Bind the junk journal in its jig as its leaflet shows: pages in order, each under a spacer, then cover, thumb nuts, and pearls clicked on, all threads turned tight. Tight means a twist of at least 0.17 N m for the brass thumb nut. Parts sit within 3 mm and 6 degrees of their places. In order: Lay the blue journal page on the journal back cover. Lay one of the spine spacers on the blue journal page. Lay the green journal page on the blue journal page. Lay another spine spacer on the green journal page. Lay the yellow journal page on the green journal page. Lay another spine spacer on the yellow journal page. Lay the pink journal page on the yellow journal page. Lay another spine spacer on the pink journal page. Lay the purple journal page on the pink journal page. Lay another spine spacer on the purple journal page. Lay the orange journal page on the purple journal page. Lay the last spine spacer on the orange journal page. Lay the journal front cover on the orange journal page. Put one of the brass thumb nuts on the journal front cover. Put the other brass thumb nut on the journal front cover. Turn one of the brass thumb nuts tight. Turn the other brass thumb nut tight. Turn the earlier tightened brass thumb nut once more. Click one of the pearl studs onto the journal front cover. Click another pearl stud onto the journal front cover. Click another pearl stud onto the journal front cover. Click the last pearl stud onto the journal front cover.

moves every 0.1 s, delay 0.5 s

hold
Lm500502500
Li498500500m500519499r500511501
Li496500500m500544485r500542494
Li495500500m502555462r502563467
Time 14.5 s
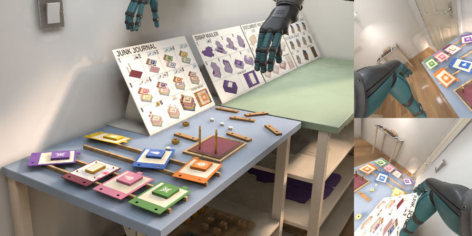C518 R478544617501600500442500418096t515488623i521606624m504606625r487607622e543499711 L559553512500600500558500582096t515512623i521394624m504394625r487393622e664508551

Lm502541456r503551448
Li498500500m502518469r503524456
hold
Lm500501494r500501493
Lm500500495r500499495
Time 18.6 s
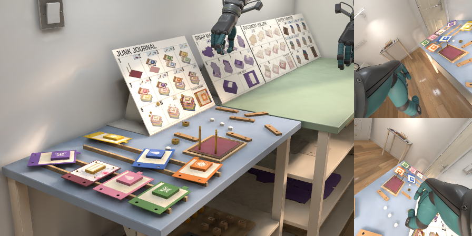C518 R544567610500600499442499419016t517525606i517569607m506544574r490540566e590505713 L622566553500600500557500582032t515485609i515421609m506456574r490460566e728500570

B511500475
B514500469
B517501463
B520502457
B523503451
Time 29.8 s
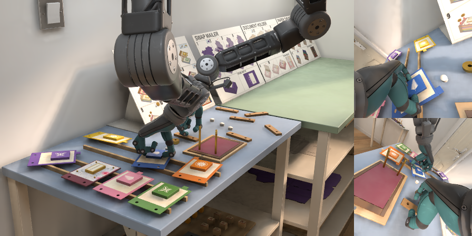C518 R513623569499600500434499425016t517525606i517569607m506544574r490540566e607536594 L487624528500600500598500480027t516482607i516425608m506456574r490460566e489538442

L500496500t501495499i501505499m500500497r500500497
L500491500m500500497r500500497
L500483500m500500497
L501475500t500495499m500500497r500500497e496496493
L504465502500501500500e497496492
L510460506500502500500m500500497r500499497e500497494
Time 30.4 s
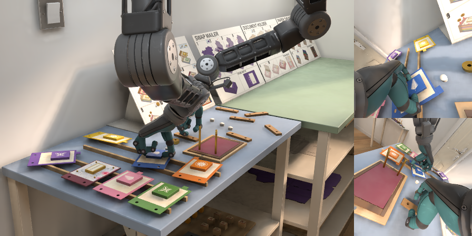C518 R513623570499600500434499425016t517525606i517569607m506544574r490540566e607536594 L487624528500600500598500480025t516481606i516426607m506456571r490460563e489538442

L524464513500506500500
L538472519500509500500m500500497r500499498
L547482524500511500500
L549488525500512500500
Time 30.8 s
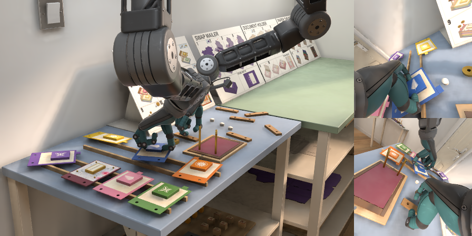C518 R513623570499600500434499425016t517525606i517569607m506544574r490540566e607536594 L487617528500600500598500480025t517481606i517426608m506456568r490460560e488537439

L550492526500512500500m500499499r500498499e520510524
L550492526500512500500e519509525
L549493525500512500500e520508526
L547496523500511500500e520505524
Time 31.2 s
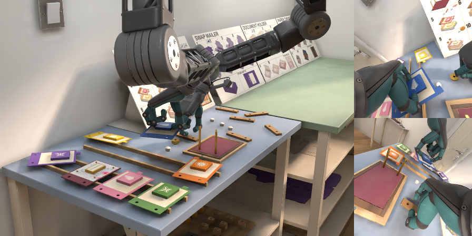C518 R513623569499600500434499425016t517525606i517569607m506544574r490540566e607536594 L496603533500600500596500472024t516481606i517426608m506456565r490459557e491537439

L538504519500509499500
L527510514500507499500
L513512507
L505510502
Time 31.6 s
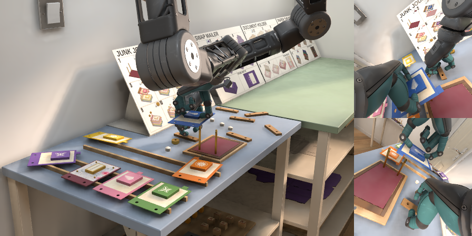C518 R513623570499600500434499425016t517525606i517569607m506544574r490540566e607536594 L516599543500600500590500457025t516481606i517426608m506456563r490457556e500541449

hold
hold
hold
L499503500
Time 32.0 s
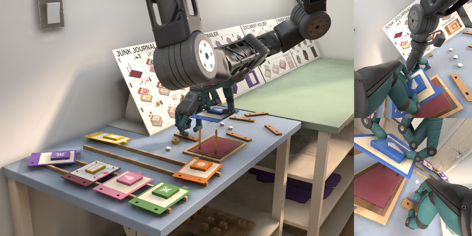C518 R513623570499600500434499425016t517525606i517569607m506544574r490540566e607536594 L532600551500600499584500445025t516481606i517426608m506455563r490457556e507543457

L499505500
L500506500500501500500
L500505499
L500505499
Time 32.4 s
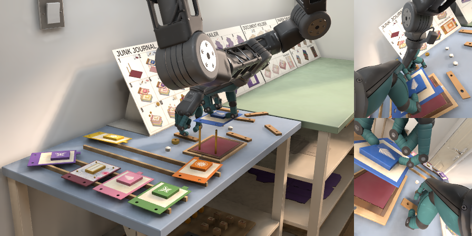C518 R513623570499600500434499425016t517525606i517569607m506544574r490540566e607536594 L533602551500600499583500444025t516481606i517426608m506455563r490457556e507543458

L500505500
L500504500
L500503500
L500503500
